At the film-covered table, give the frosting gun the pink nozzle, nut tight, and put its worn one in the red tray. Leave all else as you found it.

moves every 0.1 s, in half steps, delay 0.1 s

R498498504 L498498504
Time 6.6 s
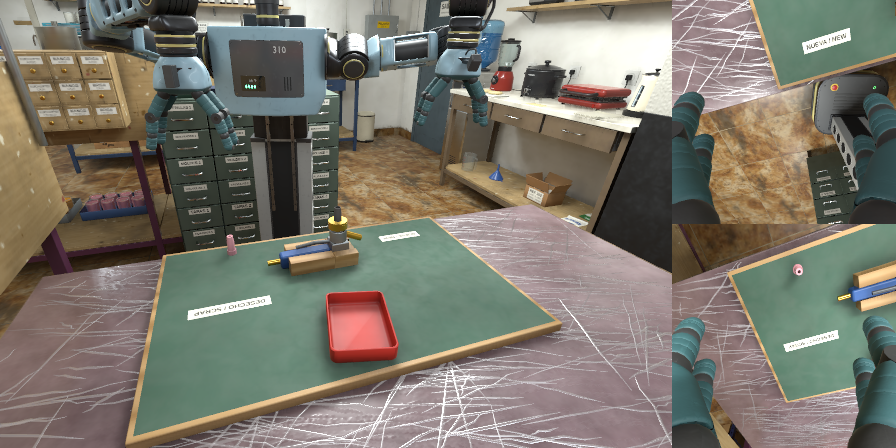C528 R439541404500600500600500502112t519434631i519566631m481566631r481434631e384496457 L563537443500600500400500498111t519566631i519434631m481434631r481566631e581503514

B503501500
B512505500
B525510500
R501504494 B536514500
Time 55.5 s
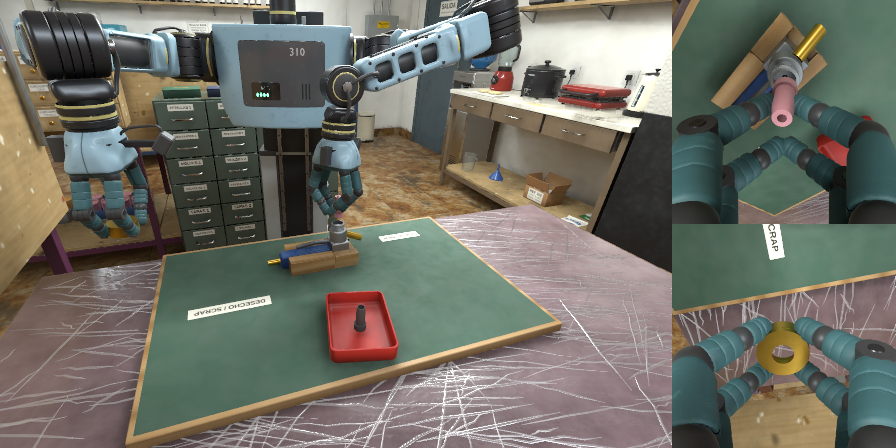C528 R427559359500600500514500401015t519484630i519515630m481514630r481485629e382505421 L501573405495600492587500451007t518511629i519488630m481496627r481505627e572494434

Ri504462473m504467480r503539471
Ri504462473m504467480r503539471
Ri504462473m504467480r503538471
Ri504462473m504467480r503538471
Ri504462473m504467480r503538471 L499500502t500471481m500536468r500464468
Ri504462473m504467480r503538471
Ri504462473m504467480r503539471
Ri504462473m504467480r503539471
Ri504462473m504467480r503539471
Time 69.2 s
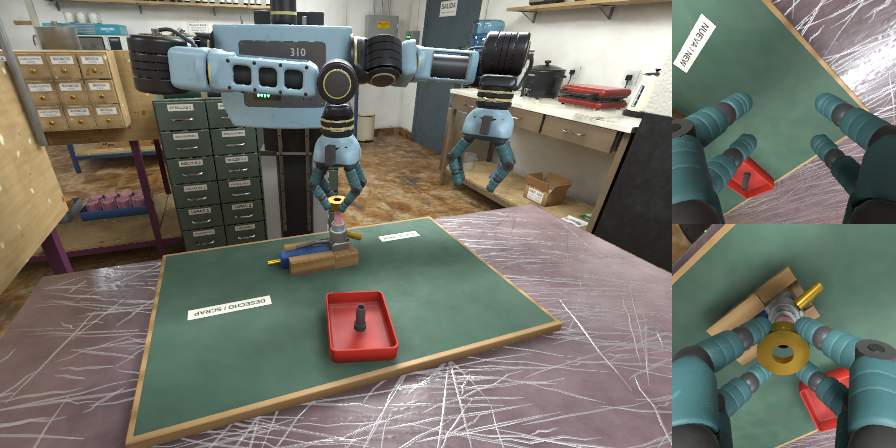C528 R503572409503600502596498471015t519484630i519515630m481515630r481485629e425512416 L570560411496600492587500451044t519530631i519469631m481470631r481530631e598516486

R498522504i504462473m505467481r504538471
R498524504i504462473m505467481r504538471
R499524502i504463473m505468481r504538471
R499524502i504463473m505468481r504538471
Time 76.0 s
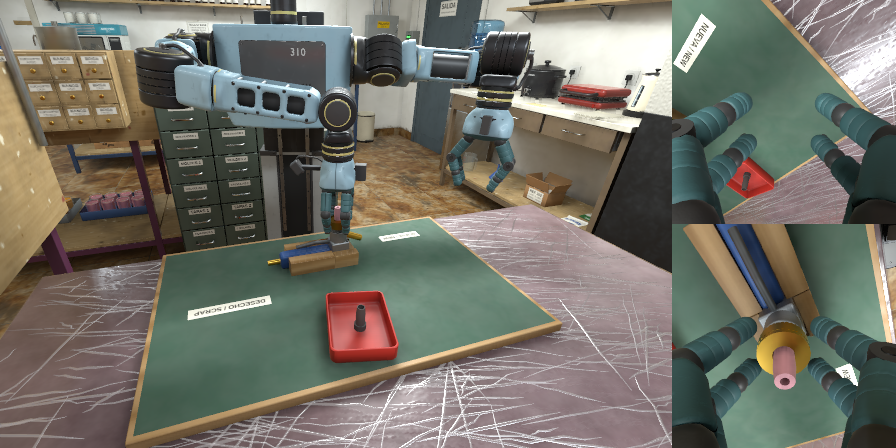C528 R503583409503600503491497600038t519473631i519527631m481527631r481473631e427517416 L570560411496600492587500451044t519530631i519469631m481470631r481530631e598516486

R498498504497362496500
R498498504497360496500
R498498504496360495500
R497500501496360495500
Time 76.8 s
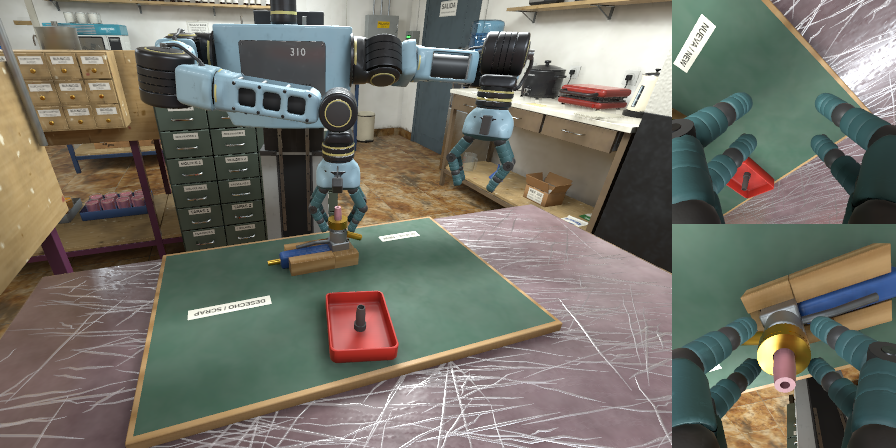C528 R503583409502600503402502481038t519473631i519527631m481527631r481473631e427516416 L570560411496600492587500451044t519530631i519469631m481470631r481530631e598516486

R498500504497360496500
R498498504497360496500
R498498504497362496500
R497498501497362496500
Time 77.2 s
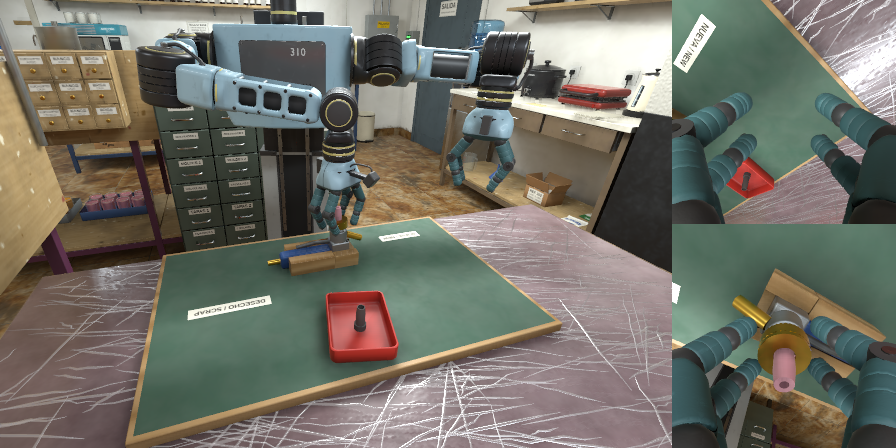C528 R503583409502600503449503414038t519473631i519527631m481527631r481473631e427516416 L570560411496600492587500451044t519530631i519469631m481470631r481530631e598516486

R497500501497362496500
R497500501497360496500
R499498502497364496500
R499498502499398497500
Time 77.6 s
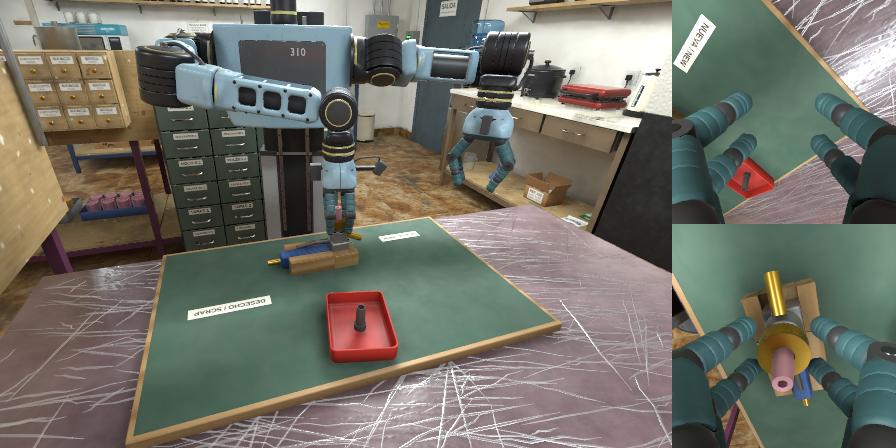C528 R503583409502600502530501405038t519473631i519527631m481527631r481473631e427516416 L570560411496600492587500451044t519530631i519469631m481470631r481530631e598516486

R499498502499444497500
hold
R496500503500496500500
hold
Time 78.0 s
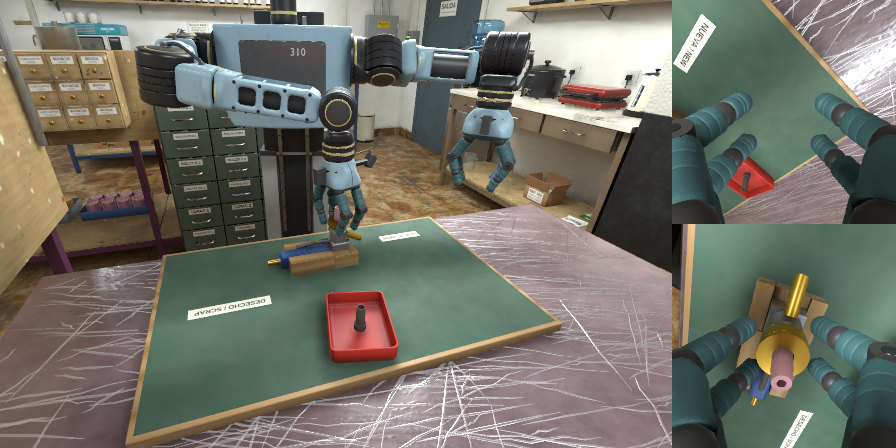C528 R503583409503600502561500421038t519473631i519527631m481527631r481473631e427516416 L570560411496600492587500451044t519530631i519469631m481470631r481530631e598516486

hold
R497496501498502499500t500504500i500496500m500497500r500503500
R497494501496504498500t500510500i500494500m500490500r500510500
Rt500505500m500490500
R497496501498506499500t500505500i500494500m500495500r500504500
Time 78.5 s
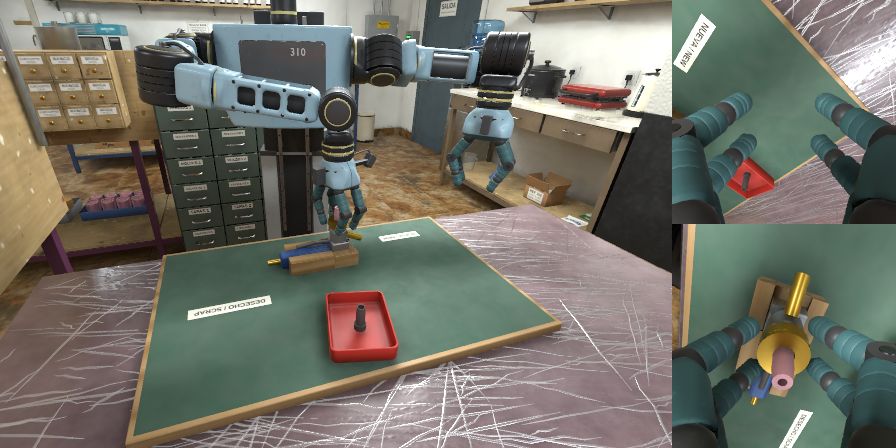C528 R503582409503600501560499420028t519479631i519523631m481522631r481478631e426516416 L570560411496600492587500451044t519530631i519469631m481470631r481530631e598516486

R499498502500512500500t500501500i500494500m500496500r500503500
R499498502500524500500t500515494i500478491m500479491r500521491
R499498502502560501500t500526488i500465480m500465480r500536480
R497498501502598501500t500525487i500466479m500466479r500535478
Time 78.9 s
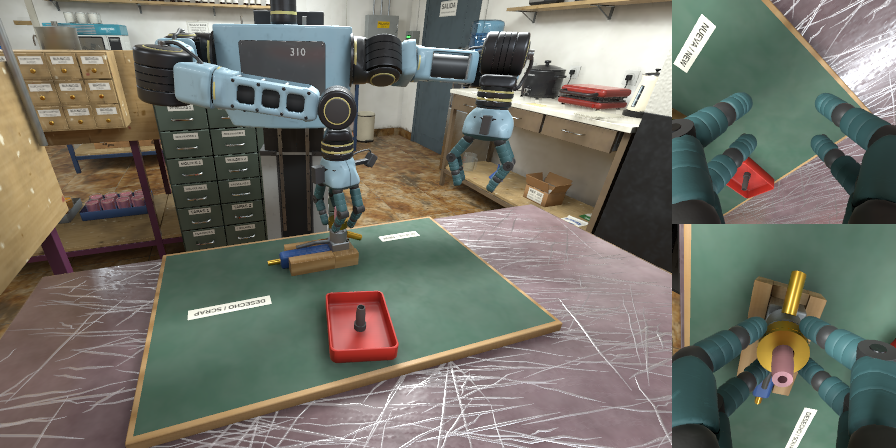C528 R503582409503600501552499414018t519482630i519517630m481516630r481483630e426516416 L570560411496600492587500451044t519530631i519469631m481470631r481530631e598516486

R499496502504626502500t499521490i500471483m500470483r500531482
R499496502504636502500i500470482m500469482
R499496502504640502500t499522489i500467480m500467480r500533479
R499496502502640501500t499523488i500465478m500465477r500536477
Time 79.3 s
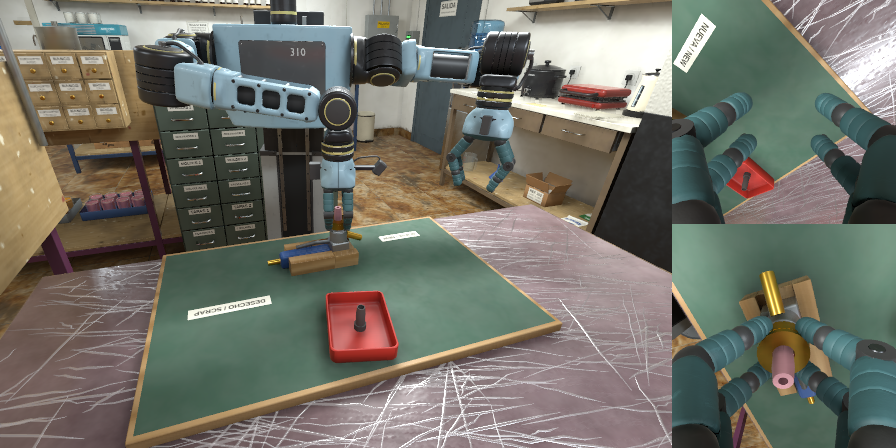C528 R503582409502600502482502402016t520484629i519516630m481515630r481485630e427516416 L570560410496600492587500451044t519530631i519469631m481470631r481530631e598516486

R498496504502640501500i500466478m500466478r500535478
R498496504502638501500t498522489i500467479m500467479r500534479
R499496502504638502500i500467480
R499496502504638502500
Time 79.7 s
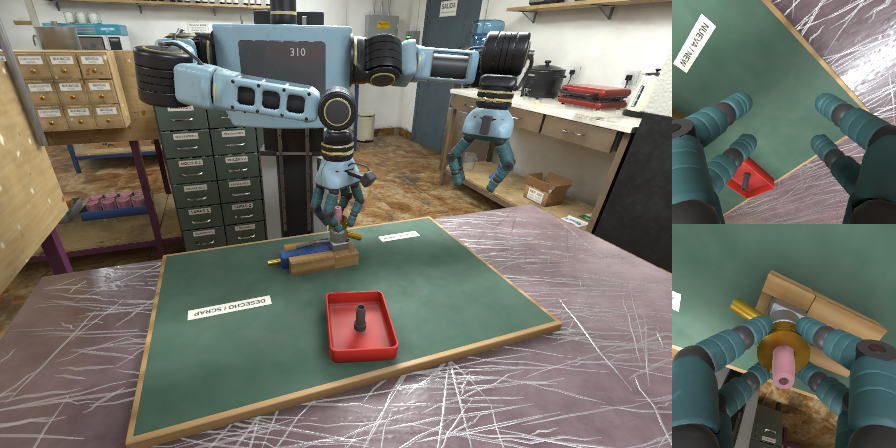C528 R503582409503600502415503448015t520485629i519516630m481515630r481485630e426516416 L570560410496600492587500451044t519530631i519469631m481470631r481530631e598516486

R497496501504640502500t498521490m500468480r500533480
R497496501502640501500
R497496501502638501500
R497498501502638501500
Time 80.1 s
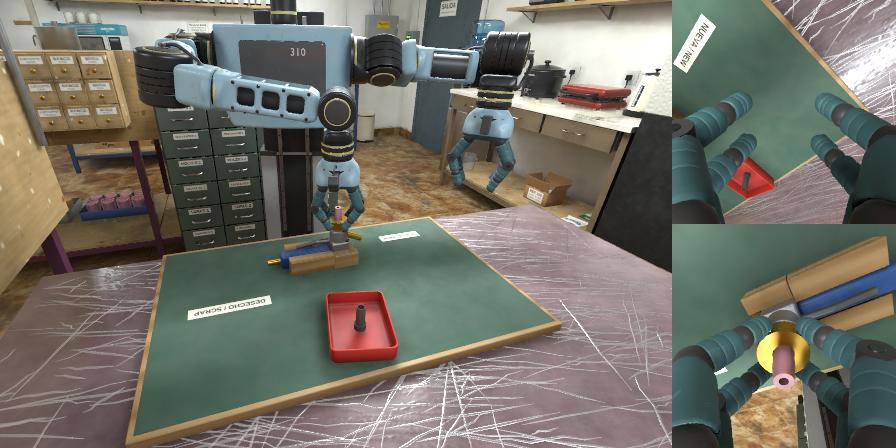C528 R503582409503600502404502528015t520484629i519516630m481515630r481485630e426516416 L570560411495600492587500451044t519530631i519469631m481470631r481530631e598516486

R497498501504638502500i501468481
R497498501504640502500
R497496501504640502500
R496496503503640504500
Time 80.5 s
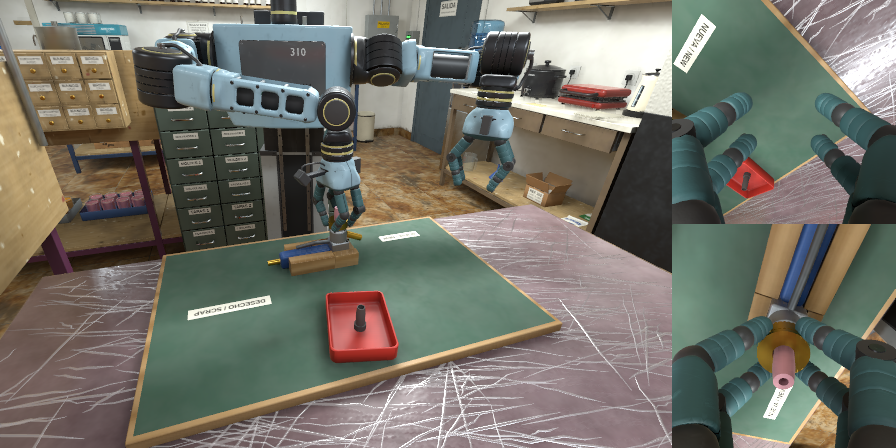C528 R503582409504600502456500590015t520484629i519516630m481515630r481485630e426517416 L570560411495600492587500451044t519530631i519469631m481470631r481530631e598516486

R496498503504638502500i501468481m501468481r501532481
R496498503504638502500
R496496503504638502500
R496496503504638502500
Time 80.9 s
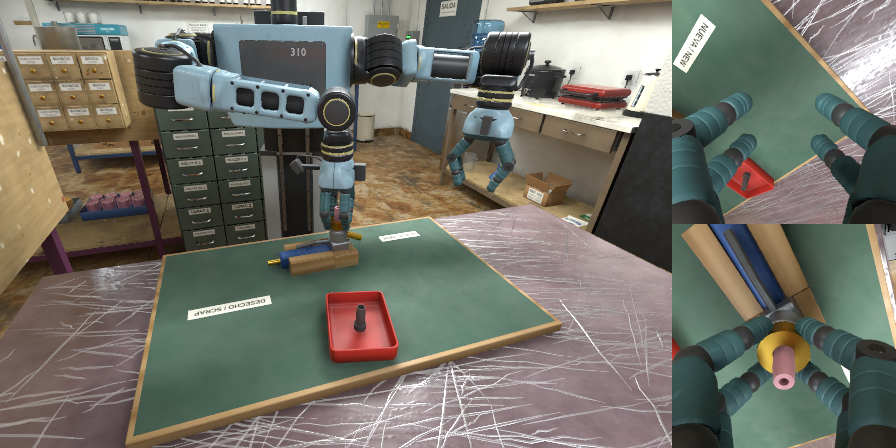C528 R503582409504600502537497593015t520484629i519516630m481515630r481485630e426517416 L570560411495600492587500451044t519530631i519469631m481470631r481530631e598516486

R496496503504638502500
R496496503504632502500
R496496503502594501500
hold
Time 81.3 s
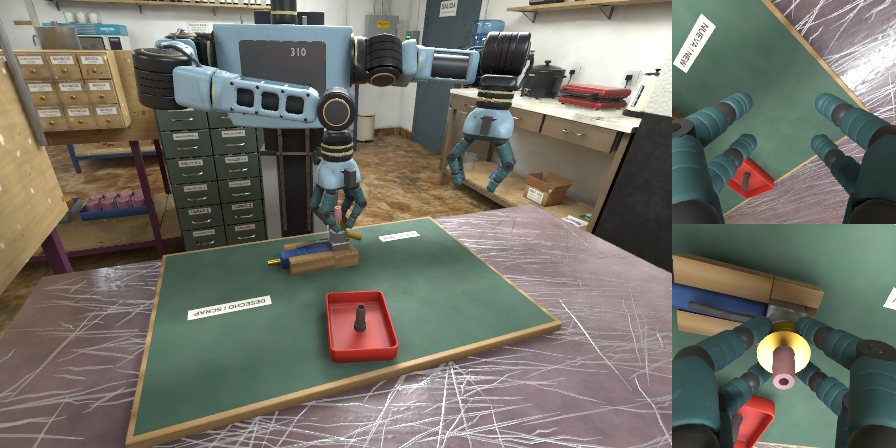C528 R503582409503600501593496537015t520484629i519516630m481515630r481485630e426517416 L570560410495600492587500451044t519530631i519469631m481470631r481530631e598516486

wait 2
Rt498520490i501468481m501468481r501532480
Rt499516493i501475487m501475487r501525487
Rt500505498i500491497m500491497r500509497
R496496503500498500500t500499500i500501500m500501500r500499500
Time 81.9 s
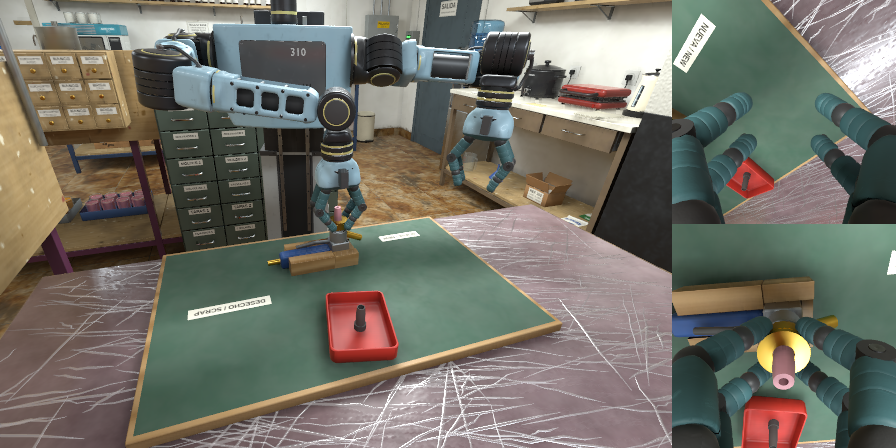C528 R503582409504600501597496525017t520484629i519517630m481516630r481484630e426517416 L570560411495600492587500451044t519530631i519469631m481470631r481530631e598516486

R496496503500492500500t500497500i500503500m500503500r500497500
R496498503500480500500t500495500i500504500m500504500r500495500
R499498502498444499500t499491501i500508500m500509500r500491500
R499498502498404499500t499492501i500508500m500510500r500490500
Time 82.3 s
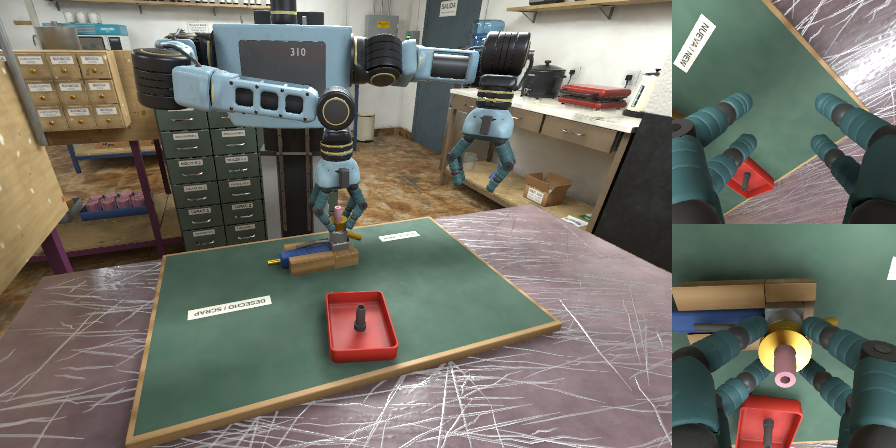C528 R503582409504600501593496537028t520478630i519522631m481521631r481479630e426517416 L570560411496600492587500451044t519530631i519469631m481470631r481530631e598516486

R499498502496374498500t499495501i500506500r500494501
R498500504496364498500i500502500m500503500
R498500504496360498500
R498500504496360498500
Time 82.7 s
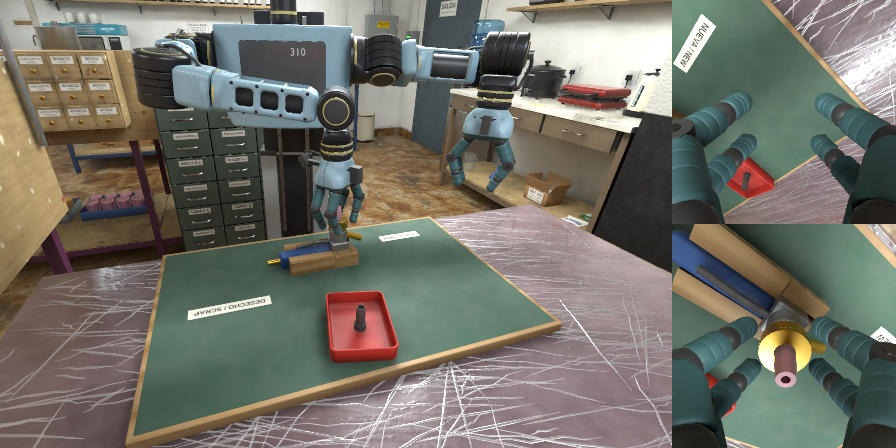C528 R503582409504600502540497592038t519473631i519528631m481528631r481473631e426517416 L570560411496600492587500451044t519530631i519469631m481470631r481530631e598516486

R497498501496360498500
R497498501496360498500
R497498501495360497500
R499500502495360497500
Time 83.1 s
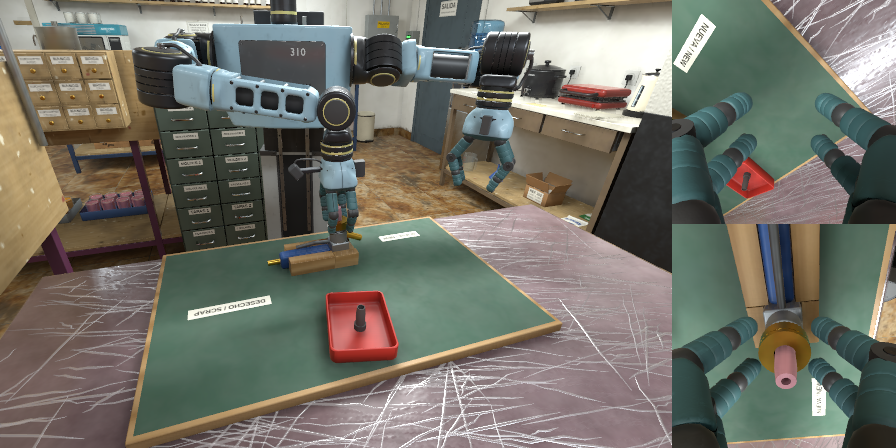C528 R503582409503600502458499591038t519473631i519528631m481528631r481473631e426516416 L570560411496600492587500451044t519530631i519469631m481470631r481530631e598516486

R499500502495362497500
R499498502496362498500
R496498503496360498500
R496498503496360498500
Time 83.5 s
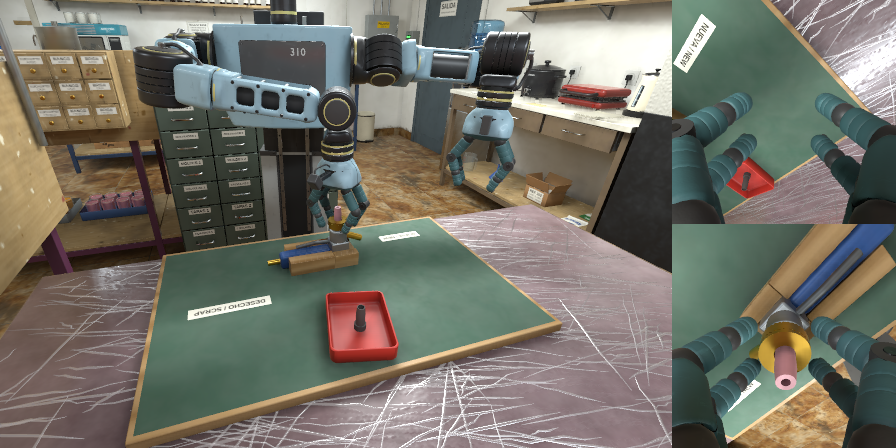C528 R503582409503600502404502529038t519473631i519528631m481528631r481473631e426516416 L570560411496600492587500451044t519530631i519469631m481470631r481530631e598516486

R496498503496360498500
R499498502496360498500
R499498502496360498500
R499500502496362498500
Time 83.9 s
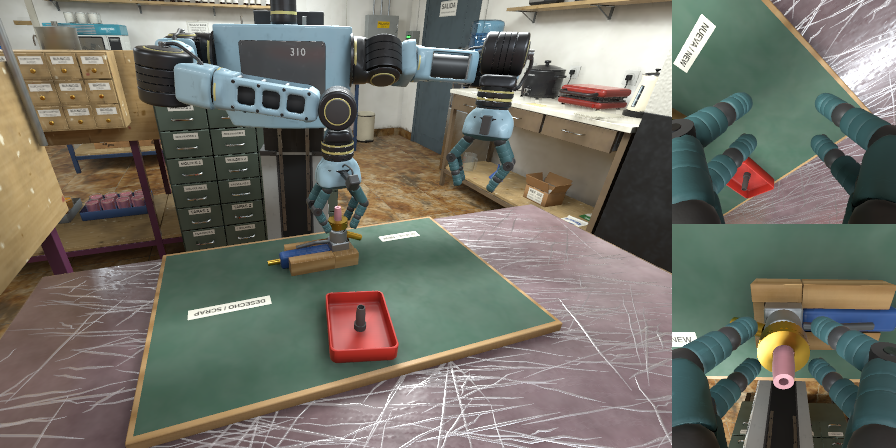C528 R503582409502600502415503448038t519473631i519528631m481528631r481473631e427516416 L570560411496600492587500451044t519530631i519469631m481470631r481530631e598516486

R497500501496362498500
R497498501497360496500
R497498501497360496500
R497498501497360496500
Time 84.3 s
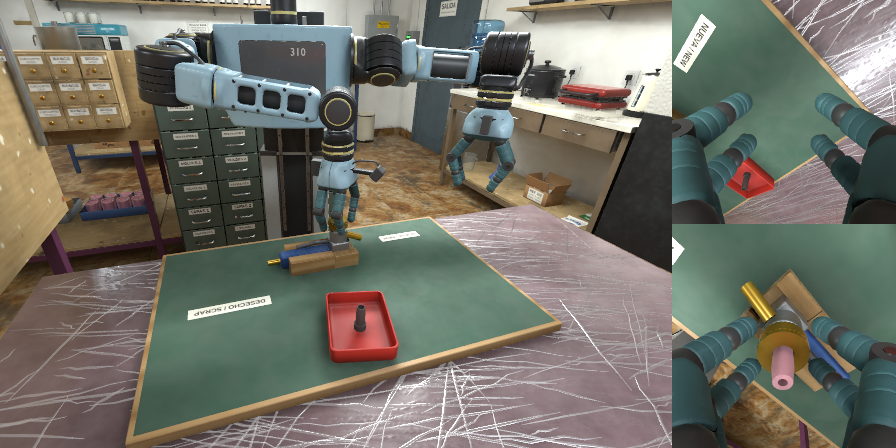C528 R503582409502600502481502402038t519473631i519528631m481528631r481473631e426516416 L570560411496600492587500451044t519530631i519469631m481470631r481530631e598516486

R499500502496360498500
R499498502496368498500
R498498504496408498500
R496498503498452499500
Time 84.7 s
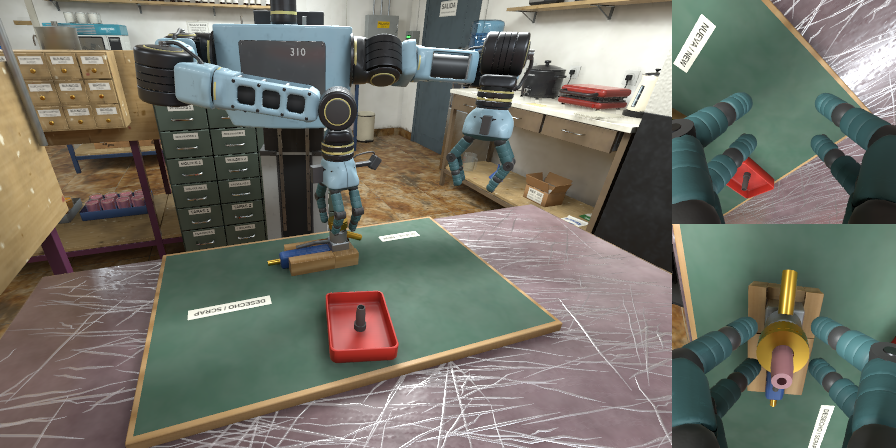C528 R503582409503600501555500416038t519473631i519528631m481528631r481473631e426516416 L570560411496600492587500451044t519530631i519469631m481470631r481530631e598516486

hold
hold
hold
R501500503500502500500t500505500i500495500m500495500r500505500
R501500503501504498500t500510500i500489500m500489500
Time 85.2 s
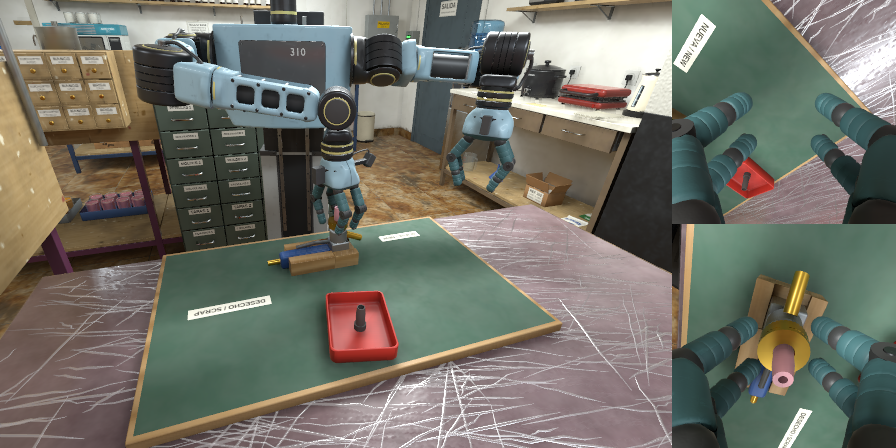C528 R503582409503600501560499420036t519474631i519527631m481527631r481474631e426516416 L570560411496600492587500451044t519530631i519469631m481470631r481530631e598516486

Rt500504500r500505500
R499498502501506498500t500505500i500496500m500496500r500505500
R497498501500512500500i500497500m500497500r500505500
R499498502500524500500t500507498i500489497m500490497r500511497
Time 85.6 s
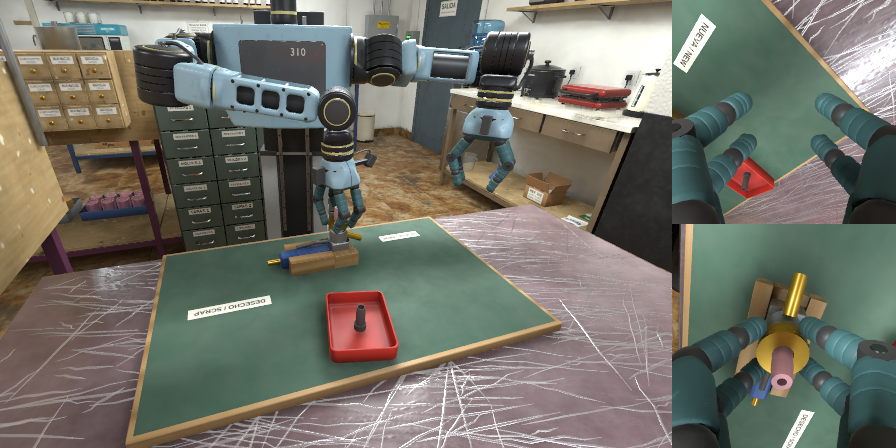C528 R503582409503600502557500418022t519481631i519519631m481519631r481479631e426516416 L570560411496600492587500451044t519530631i519469631m481470631r481530631e598516486

R499498502502560501500t500522490i500466482m500466482r500533482
R499498502502598501500t500533479i500454463m500453463r500547464
R496498503504626502500t499529483i500458468m500457468r500543469
R496498503504636502500t498520489i500466476m500463475r500538475
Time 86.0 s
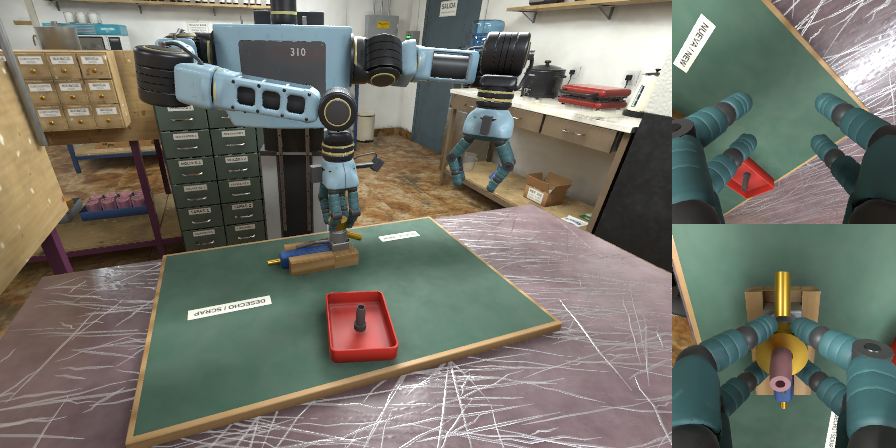C528 R503583409503600502512501401006t521490627i519512629m481515630r481482630e427516416 L570560410495600493587500451044t519530631i519469631m481470631r481530631e598516486

R496496503504638502500t497514493i500471482m500468481r500533481
R498496504504638502500t497511495i500474485m500472485r500530484
R498498504504638502500t497510495i500477487m500474486r500528486
R499498502504638502500t497509496i500478489m500476488r500526488
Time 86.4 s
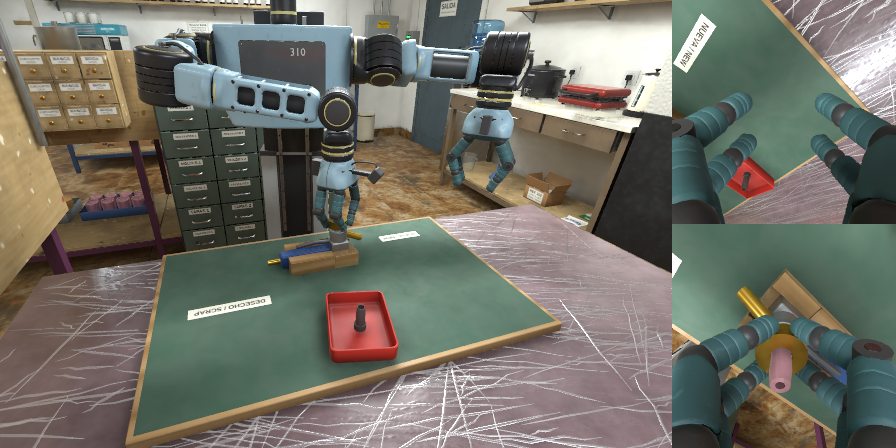C528 R503582409503600502435503424008t521489628i519512629m481516630r481481631e427516416 L570560410496600492587500451044t519530631i519469631m481470631r481530631e598516486

R499498502504638502500t498509496i500480489m500477488r500525488
R498498504504638502500i500480490m500477489
R498496504504640502500t498509496m500478489r500524489
R498496504504640502500
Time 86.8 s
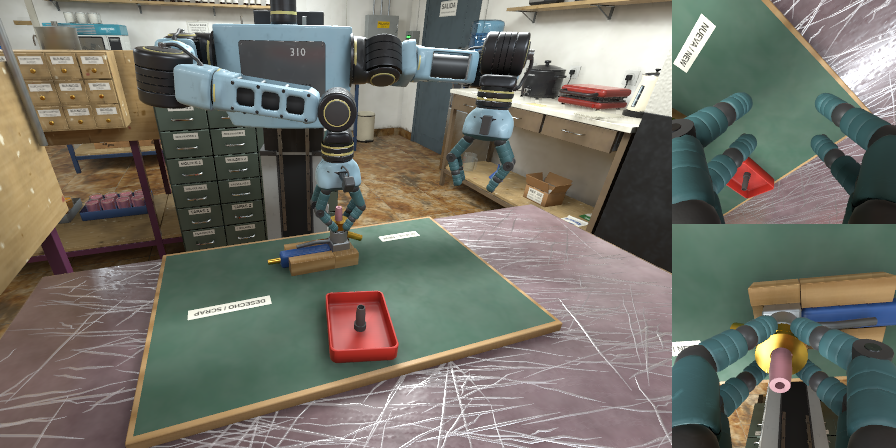C528 R503583409503600502400503497008t521488628i519512629m481516630r481481631e426516416 L570560411496600492587500451044t519530631i519469631m481470631r481530631e598516486

R499496502504638502500i500481490
R499496502504638502500
R499496502504638502500
R499498502504638502500
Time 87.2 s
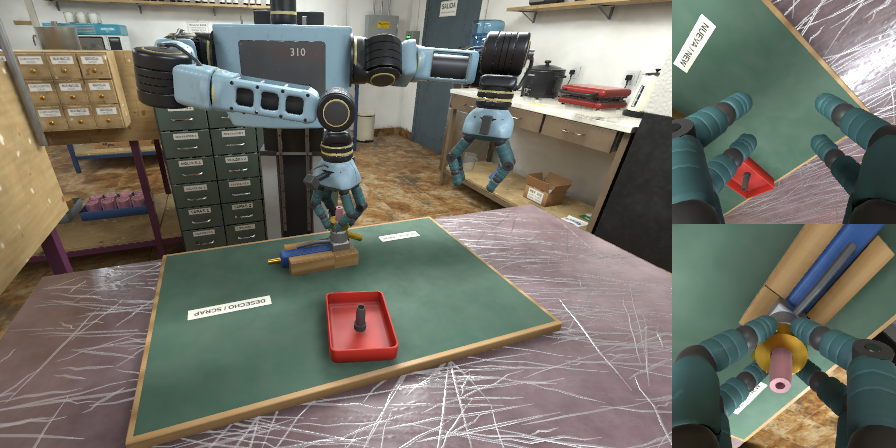C528 R503583409504600502430501572009t521488628i519513629m481516630r481481631e426516416 L570560411496600492587500451044t519530631i519469631m481470631r481530631e598516486

R499498502504638502500
R499498502504638502500
R500498500504640502500i500480489r500525488
R498498499504640502500
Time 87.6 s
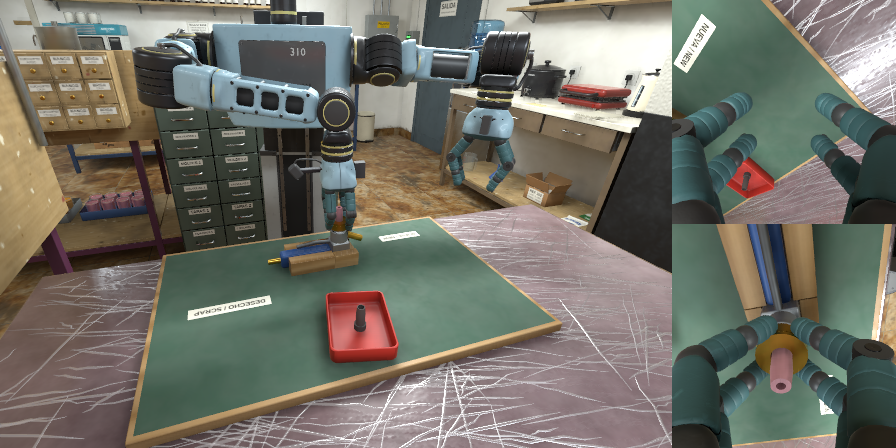C528 R503583409504600502506498600009t521488628i519513629m481516630r481481631e426517416 L570560411496600492587500451044t519530631i519469631m481470631r481530631e598516486

R498498499504638502500
R497498501504638502500t498510496i500479489m500476488
R497498501504638502500i500478489r500526488
R497498501504632502500
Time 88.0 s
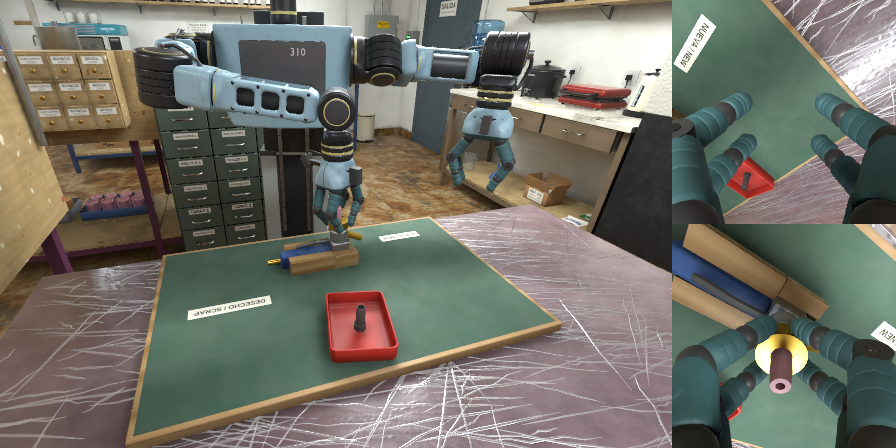C528 R503583409503600501578496563008t521488628i519513629m481516630r481481631e426517416 L570560411496600492587500451044t519530631i519469631m481470631r481530631e598516486

R497498501504592502500
R497498501502548501500
hold
Rt498509496i500479489r500525488
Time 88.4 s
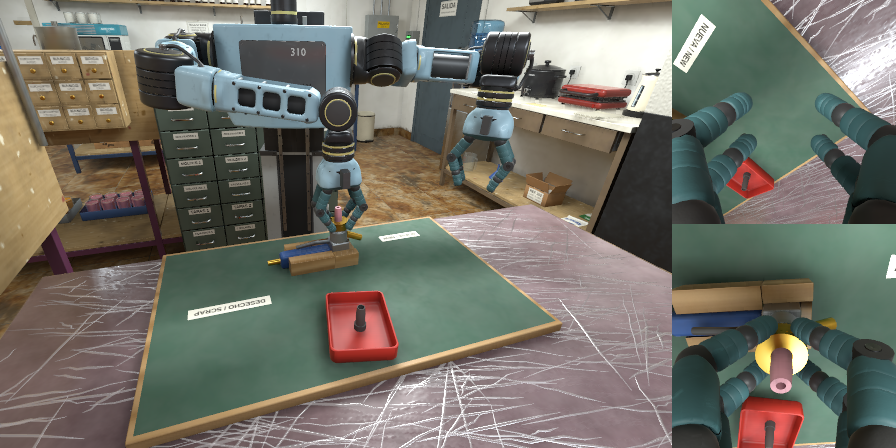C528 R504583409503600502596497526008t521488628i519513629m481516630r481481631e427517416 L570560411496600492587500451044t519530631i519469631m481470631r481530631e598516486

Ri500480490m500477489
Rm500478489r500524489
Rt498504499i500488495m500485494r500517493
R496498500499496497500t498493502i500502500m500500499r500503498
R496498500499492497500t498486503i500513502m500510501r500493500
R497498501498480499500t498485503i500514502m500511501r500492501
R498498504498444499500t499488501i500513501m500511501r500491501
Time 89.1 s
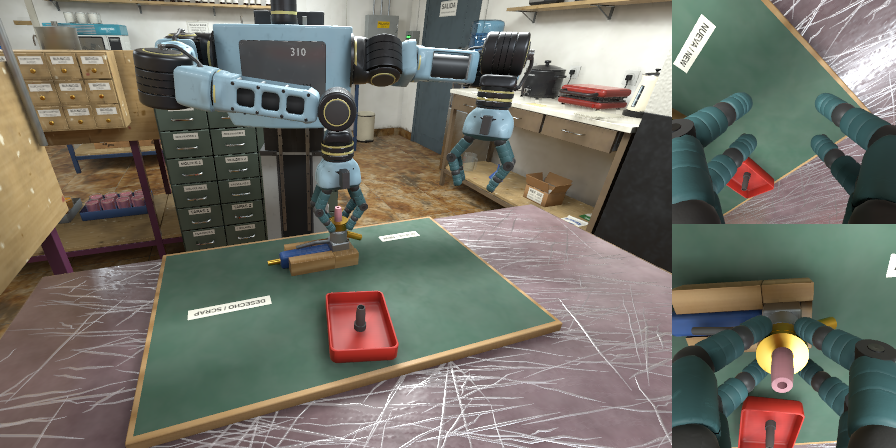C528 R503582409504600501596496529025t519478631i519520631m481521631r481478630e426517416 L570560411496600492587500451044t519530631i519469631m481470631r481530631e598516486

R498500504498404499500t499496500m500505500r500495500
R498500504496376498500i500502500r500499500
R499500502496366498500t500502500i500499500
R499498502495362497500
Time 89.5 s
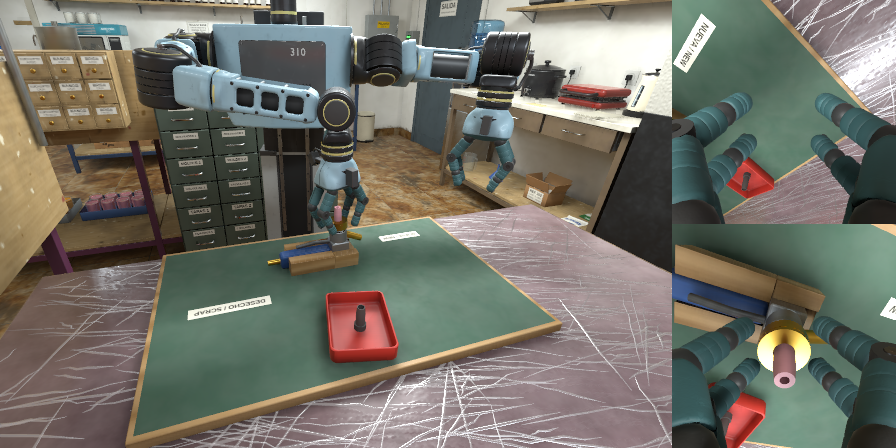C528 R503583409504600502566496575041t518472631i519529631m481528631r481472631e426517416 L570560411496600492587500451044t519530631i519469631m481470631r481530631e598516486

R499498502496362498500
R496498503495362497500
R496498503496362498500
R497498501495362497500
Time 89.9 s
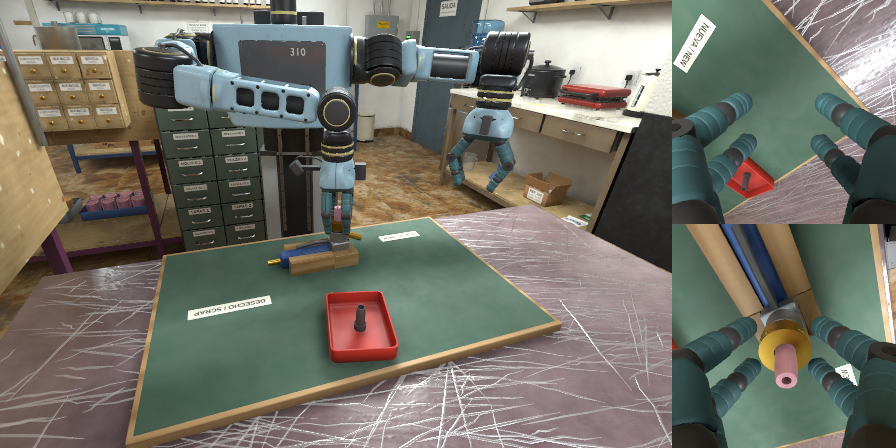C528 R503582409504600502489498599039t519473631i519528631m481528631r481473631e426516416 L570560411496600492587500451044t519530631i519469631m481470631r481530631e598516486

R499500502496362498500
R499500502495362497500
R499500502496362498500
R497498501495362497500
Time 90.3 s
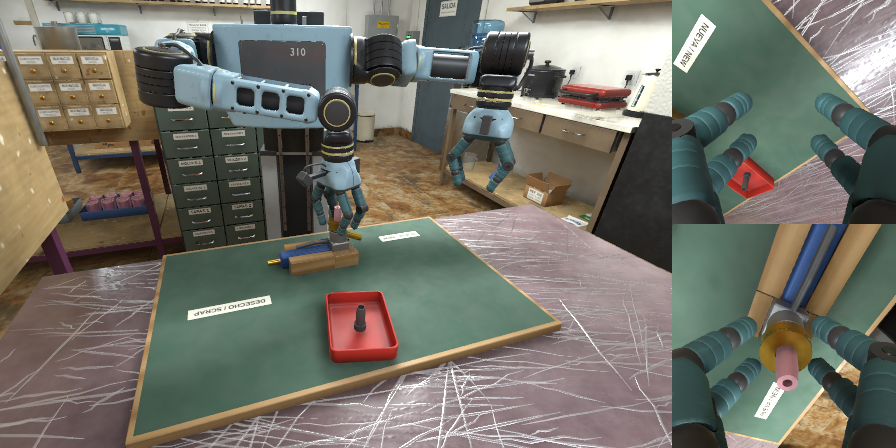C528 R503583409503600502419501559039t519473631i519528631m481528631r481473631e426516416 L570560411496600492587500451044t519530631i519469631m481470631r481530631e598516486

R497498501496362498500
R496498503495362497500
R498498504496362498500
R498498504496362498500
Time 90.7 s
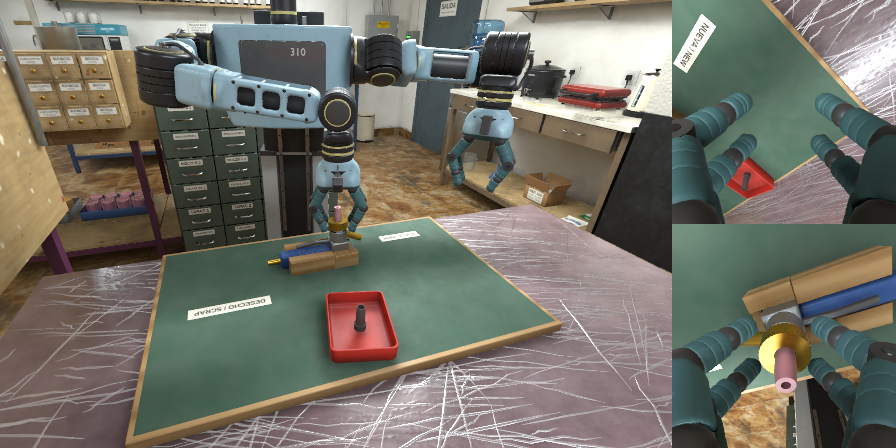C528 R503583409503600502402503480039t519473631i519528631m481528631r481473631e427516416 L570560411496600492587500451044t519530631i519469631m481470631r481530631e598516486

R499498502496362498500
R497498501497362496500
R497498501497362496500
R497500501497362496500
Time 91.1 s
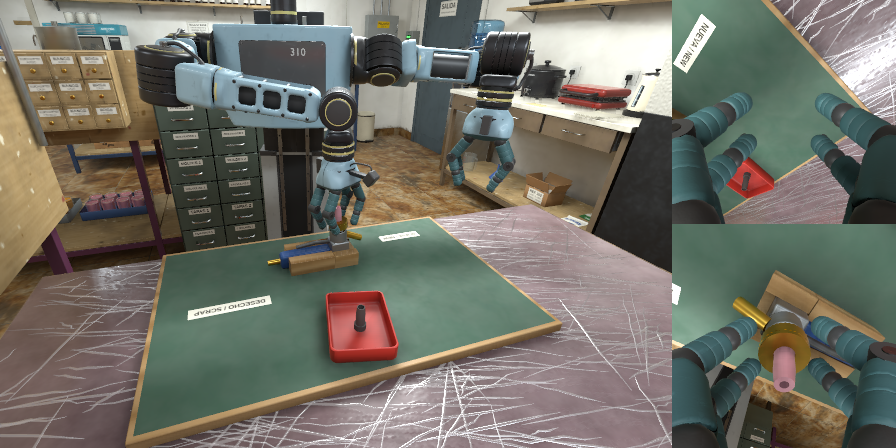C528 R503582409503600502449503414039t519473631i519528631m481528631r481473631e427516416 L570560411496600492587500451044t519530631i519469631m481470631r481530631e598516486

R499500502495362497500
R499500502495362497500
R499498502496370498500
R496498503498408499500
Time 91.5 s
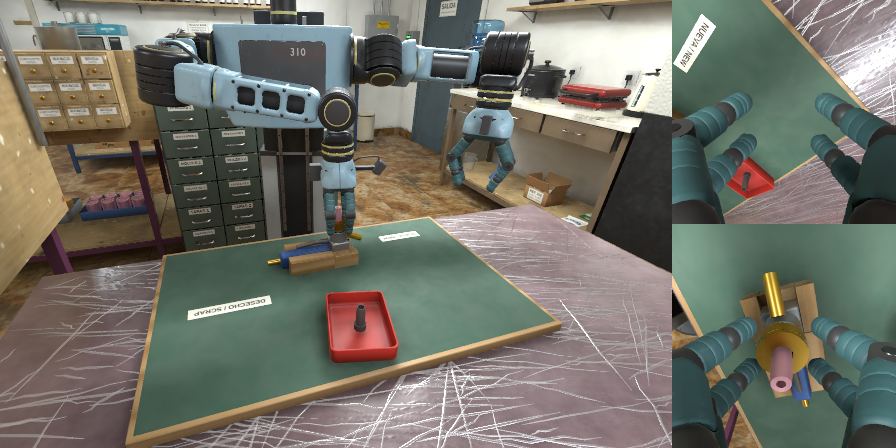C528 R503583409503600501529500404039t519473631i519528631m481528631r481473631e426516416 L570560411496600492587500451044t519530631i519469631m481470631r481530631e598516486

R496498503498452499500
hold
hold
hold
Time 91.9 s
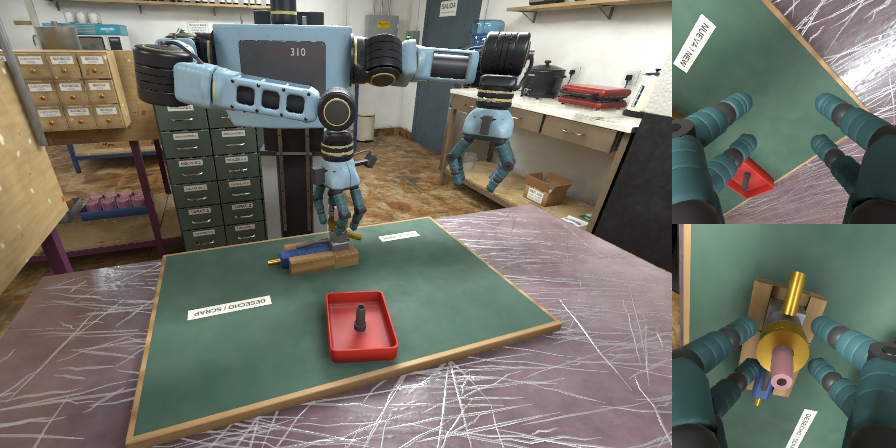C528 R503582409503600501557499418039t519473631i519528631m481528631r481473631e426516416 L570560411496600492587500451044t519530631i519469631m481470631r481530631e598516486

R499498502500502500500t500506500i500494500m500494500r500506500
Rt500505499i500493499m500494499r500506499
R498498504500504500500t500518494i500472490m500473491r500528490
R498500504500506500500t500505500i500495500m500496500r500505500
R499500502500512500500t500497501i500503501r500496501
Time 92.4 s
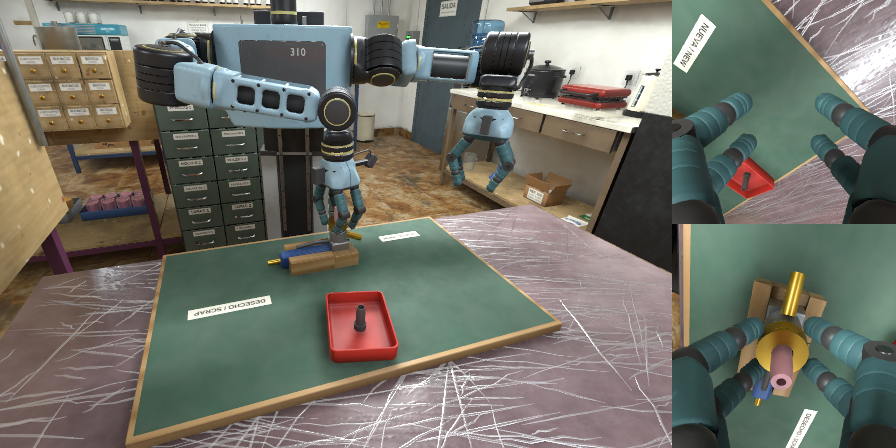C528 R503582409503600501556499417019t519482629i519517629m481517629r481482630e426516416 L570560411496600492587500451044t519530631i519469631m481470631r481530631e598516486

R499498502502524501500t500513495i500478490m500479491r500522490
R499500502502562501500t500530483i500457470m500458471r500543470
R499500502504602502500t500538474i500450453m500451454r500551452
R498498504504630502500t499534477i500452455m500453457r500549454
